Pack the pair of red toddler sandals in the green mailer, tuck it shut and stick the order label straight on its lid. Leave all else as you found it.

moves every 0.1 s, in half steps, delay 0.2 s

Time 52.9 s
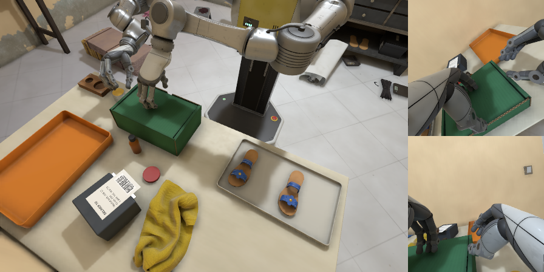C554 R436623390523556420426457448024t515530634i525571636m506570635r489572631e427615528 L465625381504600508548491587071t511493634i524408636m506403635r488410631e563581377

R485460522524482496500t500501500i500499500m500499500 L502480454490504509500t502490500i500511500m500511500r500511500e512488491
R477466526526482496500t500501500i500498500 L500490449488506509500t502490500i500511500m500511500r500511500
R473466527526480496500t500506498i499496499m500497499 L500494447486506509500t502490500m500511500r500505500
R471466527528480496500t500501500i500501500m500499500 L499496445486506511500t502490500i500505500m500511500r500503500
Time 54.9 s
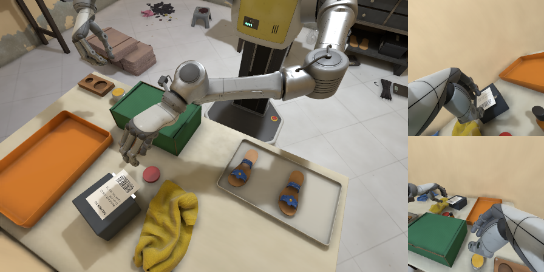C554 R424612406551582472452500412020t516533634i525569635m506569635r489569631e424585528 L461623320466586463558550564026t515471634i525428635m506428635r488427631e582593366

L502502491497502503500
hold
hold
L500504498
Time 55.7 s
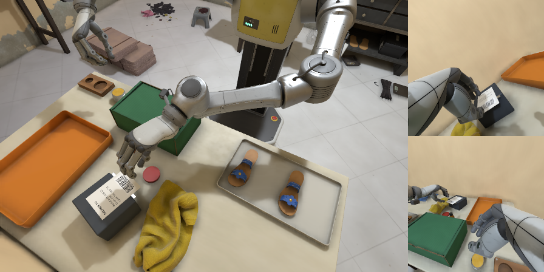C554 R424612406551582472452500412020t516533634i525569635m506569635r489569631e424585528 L459628314464585461558553562026t515471634i525428635m506428635r488427631e580598368

L493530489502500500500
L493522489501500498500
L491512490
L494504491
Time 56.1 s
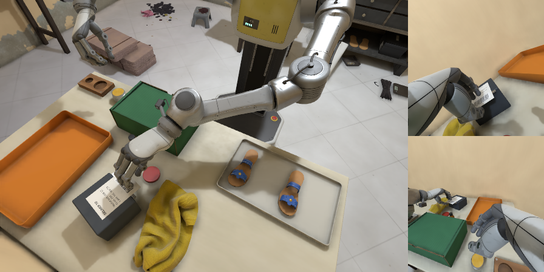C554 R424612406551582473452500412020t516533634i525569635m506569635r489569631e424585528 L456635312465586463559551563026t515471634i525428635m506428635r488427631e575602371

L497502497
hold
hold
L504496501
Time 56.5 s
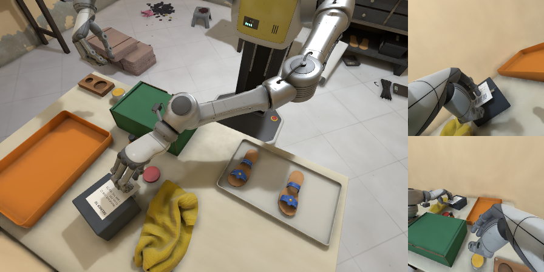C554 R424612406551582472452500412020t516533634i525569635m506569635r489569631e424585528 L455636310466586463559551563026t515471634i525428635m506428635r488427631e573602373

hold
Rt500501500i500499500m500499500r500498500 Lt500499500i500501500m500502500r500501500
R502498500t501504500i500495500m500495500r500495500 Lt501496500i500504500m500505500r500505500
Rr500495500 L502496501
Rt501504500i500495500m500495500r500495500 Lt501496500i500505500m500505500r500505500
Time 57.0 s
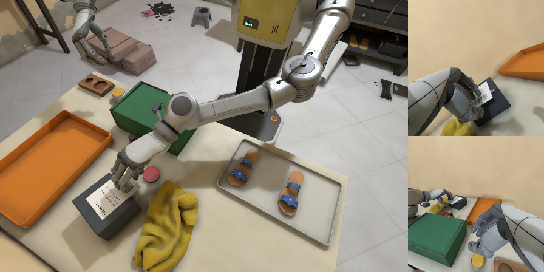C554 R424612406551582472452500412019t516533634i525568635m506568635r489568631e424585528 L455636310466586463559551563025t515470634i525429635m506430635r488428631e573602373

Rt501503500i500495500m500495500r500495500 L504496501t500497500i500505500m500505500r500505500
Rt500503500i500495500m500495500r500495500 L504496501t500497500i500505500m500505500r500505500
Rt501503500i500495500m500495500r500494500 Lt500497500i500505500m500505500r500505500
Rt501503500i500495500m500495500r500495500 L502496501t500497500i500505500m500501500r500505500
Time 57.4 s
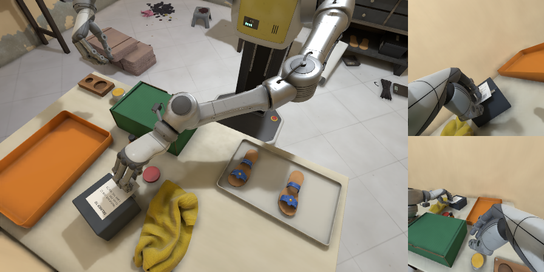C554 R424612406551582472452500412006t517539634i525561636m506560635r489561632e423585527 L455636310466586463559551563012t516465634i525436635m506437635r488436631e573602372

Rt501503500i500495500m500496500 Lt501496500i500505500r500505500
Rt501503501 Lt500501500i500505500r500505500
Rt501503501 Lt500497499i499502499m500502499r500504500
Rt501504500 Lt501491497i499504498m500504499
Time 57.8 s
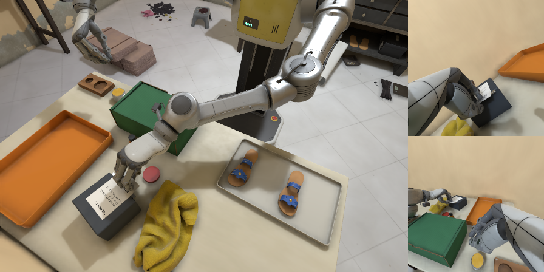C554 R424612406551582472452500412000t517542634i525555636m506555635r489556632e423585527 L455635310465586463559551563009t516464634i525440636m506438636r488442631e573602373

Rt500505498i499497498m500498499 Lt502485495i498506497m500505498
Rt501507497i499496498 L502494501499500502500t501486495
Rt501507497i499495498m500498499 L500488500497500505500t500494499i499503499m500504499r500502499e495498503
Rt500504499i499497499m500499500 L497478497494500508500t499497500i500504499m500503499r500504498
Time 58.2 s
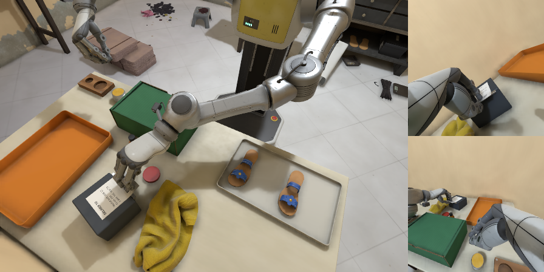C554 R424612406551582472452500412000t518544634i525555635m506554635r489556632e423585527 L455634310465586462559552562003t517459633i524441635m506439635r488443632e573602372

Rt500503499i499497499 L494466493490500511500t499497499i500505498
Rt500503499 L492456492487500513500t499494498i500506498m500502499r500501500
L491450490483500514500t499493498i499505498
Rt500504499 L494448493485500514500t499492498m500502499
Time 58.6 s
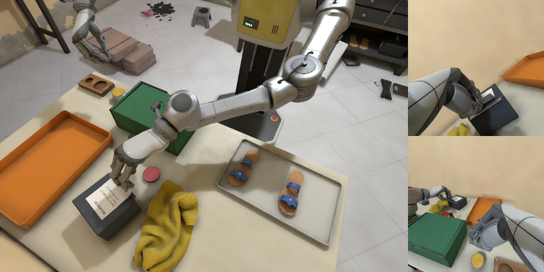C554 R424612406551582473452500412000t518544634i525555636m506554635r489556632e423585527 L453628308459580456555560558000t517457632i525444634m506442634r488447630e573602373

Rt500504499 L500448498487500513500t499492497i499505498m500502499r500501500
Rt500504499 L507448504490500511500t499493497m500503499
Rt500504499 L515448513493500506500t499493498e516482488
Rt500504499 L526448525499498502500t498493498e528470479
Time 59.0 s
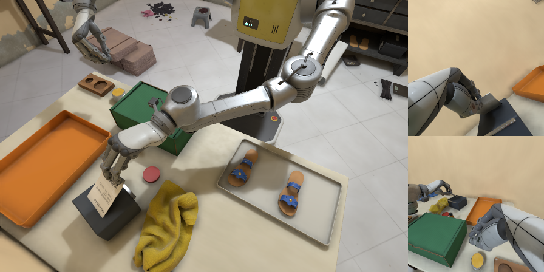C554 R424612406551582472452500412000t517544634i525555636m506554635r489556632e423585527 L452617307452572449549570552000t518456632i525444634m506443634r488446631e573603372

R504498501500500502500t500504499 L533452537t498493498e538472477
R506498492t500504499 L537462551502494500500t498492497m500504498e532478480
R509496484500498502500 L536468566503490497500t498492497
R510496471500494502500 L526480578503490497500t498492497
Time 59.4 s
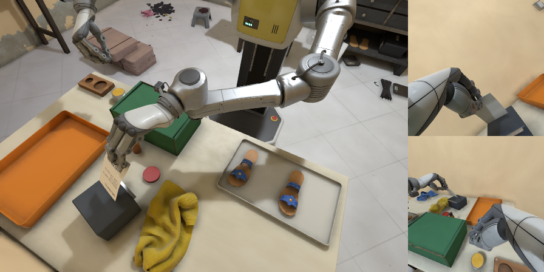C554 R424612406550582473452500412000t517544634i525555636m506554635r489556632e423585527 L458607314453571447547571553000t518456633i525444634m507443634r488447631e582596367

R511496460500492502500 L518490586503490497500t498493497e498496500
R516498453500492502500 L510496588505490495500t498493497e483492506
R517498451501492504500 L505498591505488495500t498493497e472496513
R517496451501492504500 L503500594503488497500t497492498e465502516
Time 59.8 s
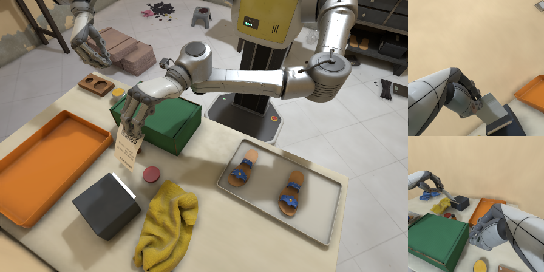C554 R426612399551583476456500410000t517544634i525555636m506554635r489556632e422587520 L462604330457572446544569557000t518457633i525444634m507443634r488447631e584595366

R517496449500492502500 L505500593503490497500t497492498e463502517
R517496449501492504500 L505500593503490497500t497492498r500501500e457500520
R517496451501492504500 L505500591503488495500t497492497
R516496455499494502500 L505498583503490495500t497492497m499504498
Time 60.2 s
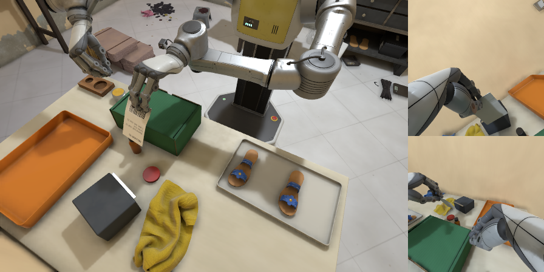C554 R429612386551584480463500407000t517544634i525555636m506554635r489556632e422591503 L463604352463575444540567563000t517457633i525444634m507443634r488447631e577595369

R514498462499494502500 L505498573503492497500t497492497
R510496473500496502500 L504498551501494498500t497492497
R507496484500498502500t501503498 L503500530501496498500t497492497r500501500
L502500516t496492497
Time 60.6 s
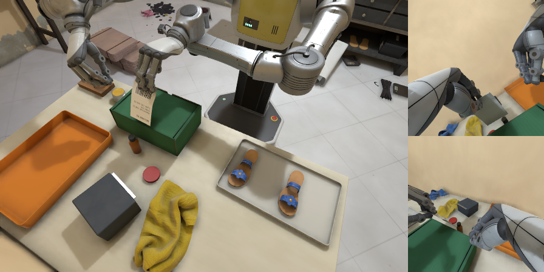C554 R432612378551585483468500405000t517544634i525555636m506554635r489556632e424592493 L464604366468576443537565566000t517457633i525444634m506443634r488448631e569596374

R504498499 Lt496492497
Rt501503499 Lt496492497
Lt496492497i499505499m500505498r500501500
Lt496492497
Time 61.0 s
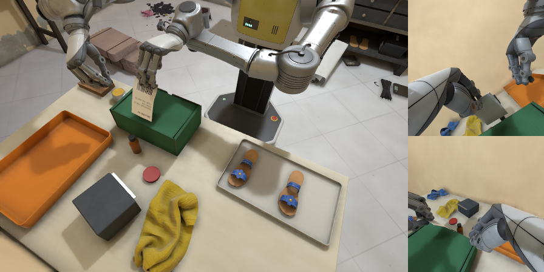C554 R432612377550585483468500405000t517544634i525555635m506554635r489556632e424592492 L464604368469577444537564567000t517457633i525444634m506444634r488449631e568596375

Rt500504499 L505502503500498500500t496492497m500504498
L505506503t496492497
Rt500504499 L505512505500498502500t496491497i499505498m500504498
Rt500504499 L508518506t495491497e500510502
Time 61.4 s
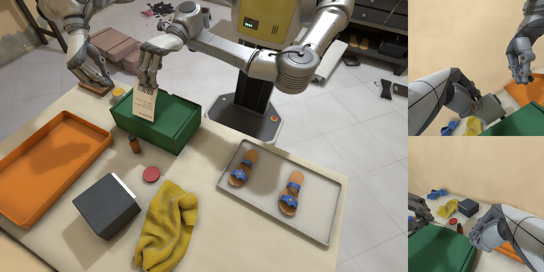C554 R432612377550585483468500405000t517544634i525555635m506554635r489556632e424592492 L464605368470577443537564567000t517457633i525445635m506445634r488449631e568597375

Rt500504499 L511520510t495491497e500512502
Rt500504499 L511520514500500502500t495491497e500514502
R506500501t500504499 L513522520t495491497
R513500495t500504499 L516520523t495490497r500501500
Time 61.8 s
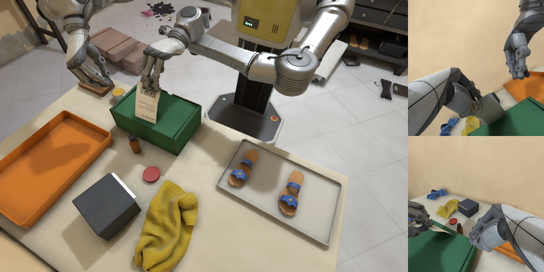C554 R432612377550585483468500405000t517544634i525555635m506554635r489556632e424591493 L465609370469576443535564568000t517457633i525445635m507444634r488449631e568598375

R526504488t500504499 L516520525t495490497
R541506480t500504499 L514522524t495491497
R551512474t500504499 L513524520t495491497i499506498m500505498
R557516470t500504499 L511524514t495491497
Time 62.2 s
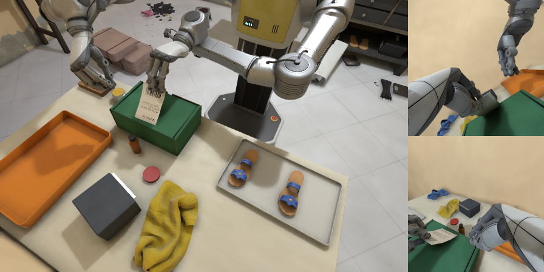C554 R435613375550585483468500405000t517544634i525555635m506554635r489556632e424592492 L468614375469576444535565568000t517457634i525444635m507444634r488450631e568602375

R561518469t501503499 L509522510t495490497
R563520469 L506520509t495490496e499508502
R561520469i500498499 L506518507t495489496
R559522472 L505516505t495489496m499505497
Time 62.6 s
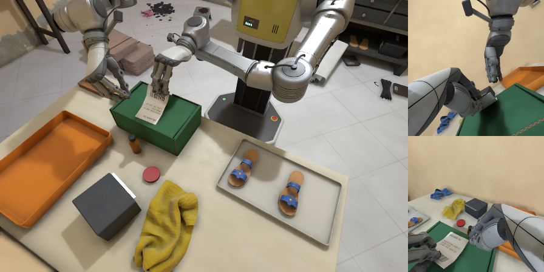C554 R449618367550585483468500405000t517544634i525555635m506554635r489556632e426593484 L469620378469576444535564568000t517457634i525445635m507445634r488450631e569607376

R555520473 L503516503t495489496
R548520476t500504499i499497499 L502512501t495489496
R535518484t500504499 L502508501t495489496
R522518491t500504499 Lt495489496
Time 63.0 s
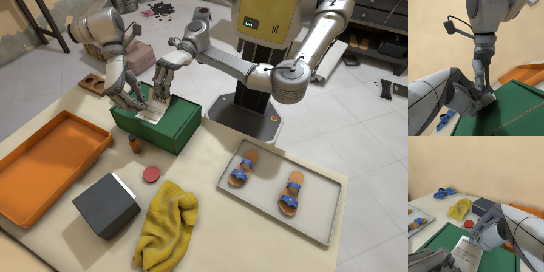C554 R460623361550585483468500405000t518544634i525555635m506554635r489556632e428595478 L470624378469576444535564568000t517457634i525445635m507445634r488450631e569609376

R512518497 L502500501t495489496
R506516501 Lt495489496
R502510501 Lt495489496
R502508501 Lt495489496
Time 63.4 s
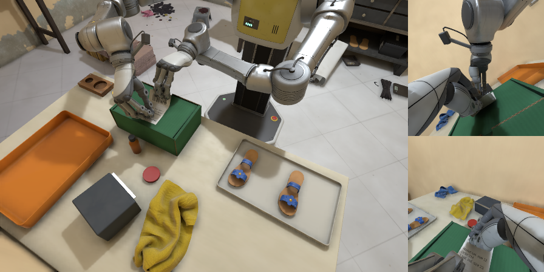C554 R463627360550585483468500405000t518544634i525555635m506554635r489555631e429597477 L470625379469576444535564568000t517457634i525445635m507445634r488450631e569609377

Lt495489496
Lt495489496
Lt495489496
Lt495489496
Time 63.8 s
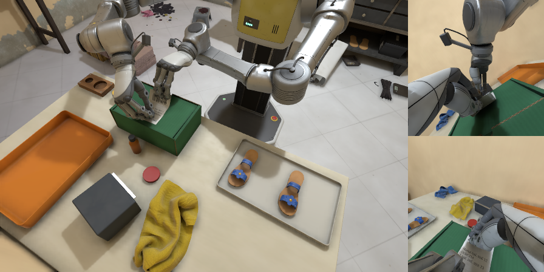C554 R463627360550585483468499405000t518544634i525555635m506554635r489555631e429597476 L470625379469576444535564568000t517457634i525445635m507445634r488450631e569609377

Lt495489496
L504498499t495489496m499506497
L506498499t495489496
L508498498t495489496
Rr500501501 L508498498t495489496
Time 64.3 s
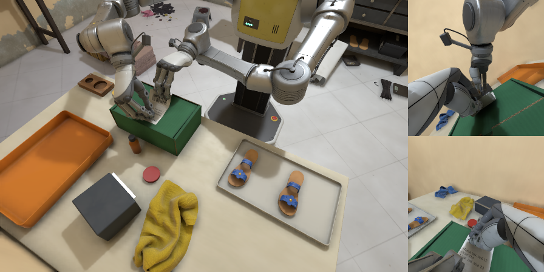C554 R463627360550585483468499405000t518544634i525555635m506554635r489554631e429597476 L470625379469576444535564568000t517457634i525445635m506445634r488450631e569609376

Lt495489496
Lt495489496i499505498
Lt495489496
Lt495489496
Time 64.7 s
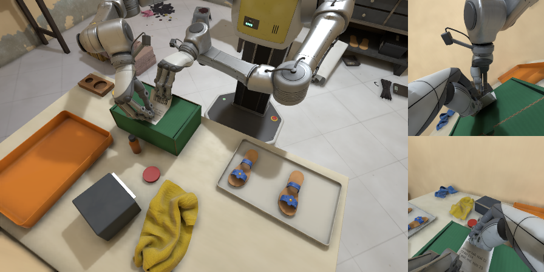C554 R463627360550585483468500405000t518544634i525555635m506554635r489554630e429597476 L471625378469576444535564568000t517457634i525445635m506445634r488450631e570609376

Lt496492497i499503499m500505498
R502506501 Lt499497499i500501499m500502499
R502506500 L502498501t500501500i500499500m500499500
Lr500499500
R503504503 L502498500t500501500i500499500m500499500r500498500
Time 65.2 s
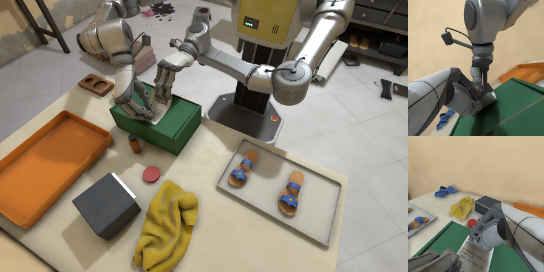C554 R463627359550585483468500405000t518544634i525555635m506554635r489553630e429597476 L471624378469576444535564568000t517458634i526444635m506444635r488450631e570609376

Lt500501500i500499500m500499500
L502498501t499503500i500497500m500497500r500496500
L503498503t499508500i500491500m500492500r500491500
L504498507t498514500i500487500m500488500r500485501
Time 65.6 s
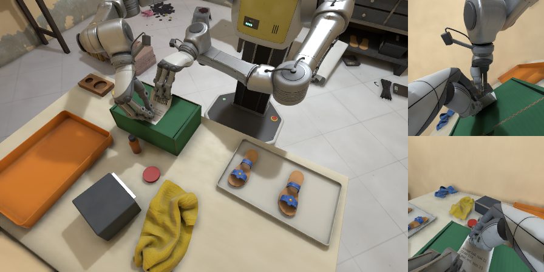C554 R463627359550585483468500405000t518544634i525555635m506554635r489554630e429597476 L471624378469576444535564568000t517459634i526443635m506443634r488448631e570609376

L507500511t497517500i500487501m500488501r500484501
L511500514t498514500m500492501r500490500
L515498519t499504500i499496500r500493500
L520498522t501496500e497500503
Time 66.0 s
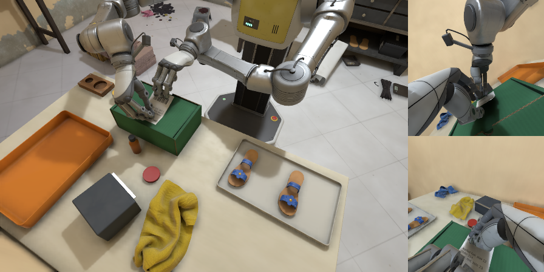C554 R463627360550585483468500405000t518544634i525555635m506554635r489553630e429597476 L472625380469576444535564568031t514476634i525429636m506429635r488431631e569610376

R502504501500502500500 L533500525502500500500t501494501e507502496
R502504500503506503500 L546504522503502497500
R503504497504514507500 L553508506510508491500t500498500
R505506497507522511500 L554512485516514488500
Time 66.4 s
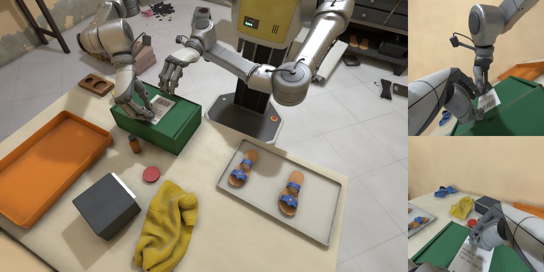C554 R463627359549586482466500406000t518544634i525555635m506554635r489553630e429596476 L478625386469577445536563568029t515473634i525427635m506428635r488427631e572611376

R507506494508526515500 L549516472519516485500e573502462
R506506492508530517500e510456473 L540520468518516488500e570498467
R507506494509532514500 L525524476512512491500
R505506497509528514500 L513524485507506494500
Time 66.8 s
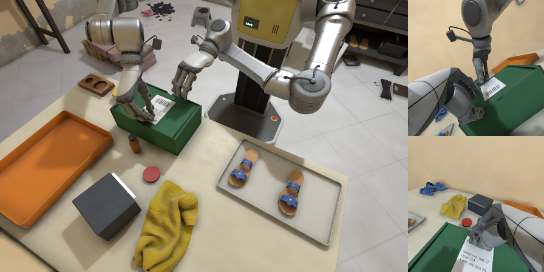C554 R463628358536591479449500414000t518544634i525555635m506554635r489552629e430588473 L488629381471586459550551571028t515472634i525427635m506428635r488427631e586612368

R507506504507520511500 L504520493
R511506512506514507500 L501512498
R512506518503508503500 L500506500m501499500
R514506523 Lt500499500
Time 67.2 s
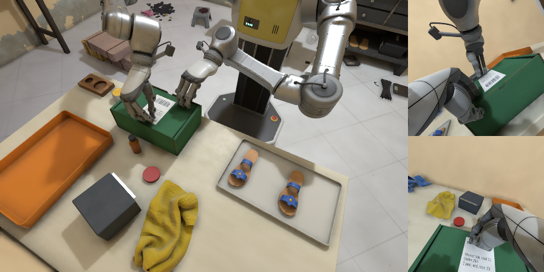C554 R464628358525594479436500423000t518544634i525555635m506554635r489554630e432582469 L490633379472588462553547571028t515472634i525427635m506428635r488427631e590614367

R515506527
R517508531
R520508534
R521508536 Lm500500501
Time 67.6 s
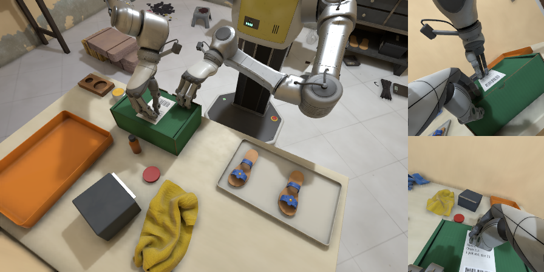C554 R467629363524595478435499424000t518544634i525555635m506554635r489554631e430581471 L490634379472588462553547571028t515472634i525427635m507427634r488427631e590614367

R521508536
R521508536
R521508538 Lm500499501
R521508538 Lm500499502
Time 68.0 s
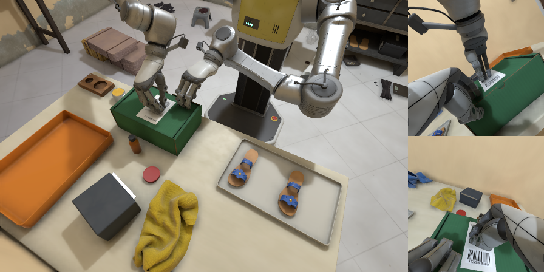C554 R471629371524595478435499424000t518544634i525555635m506554635r489554631e429581475 L490634379472588462553547571028t515472634i525427635m506427635r488427631e590614367

R521508536 Lt500499500
R518508533
R514508525 Lt500498500
R510506516
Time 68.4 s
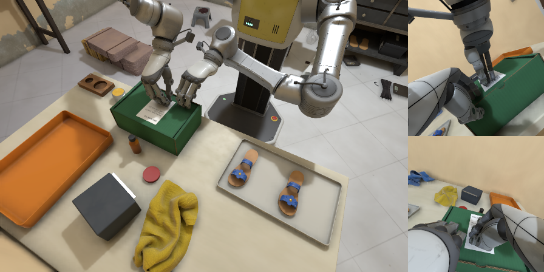C554 R475629378524595478435499424000t518544634i525555635m506554635r489554631e428580479 L490633379472588461553548570028t515472634i525427635m506428635r488427631e590614367

R506506509t501503499
R503506505
hold
Rt500504499
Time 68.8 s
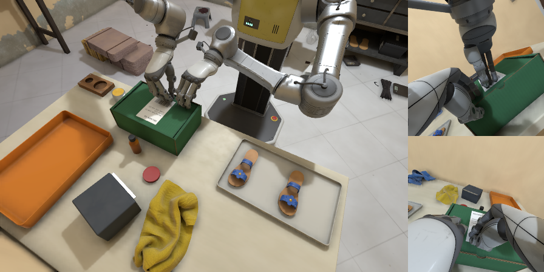C554 R476629380524595478435499424000t518544634i525555635m506554635r489555631e427580480 L490633379472588461553548570028t515472634i525427635m506428635r488427631e590614367

L500504500t500501500i500499500m501497501r500498500
R500498502t499498500i500503501m500506501r499506501 L502498500t499504500i500495500m501492501r500494500
R499490504t498487500i502517502m500512501r500512501 L506490501t499509500i500492500m501488501r500491500
R490472511t497479500i501518501m500524501r500523501 L518474500504502499500t498510500i500491500m500489500r500491500
R480456519i500519500m500518500r500517500 L530460497507504494500m499495499e525470484
R463448533i499510498m500512499r500512499 L543450490512508489500t500503500m499500499
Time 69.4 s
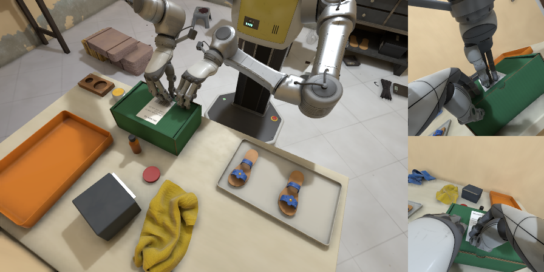C554 R476629380524595479435500424002t517541634i525560637m506559636r489560632e427579480 L490633379472588462553547571038t514476634i525423635m507420636r488422631e590614367

R447448545 L552448484517510486500
R436450552r500502500 L557452479521512483500
R431452555t500499500 L558452476520514481500
R434458552 L555456479519514483500e561450482
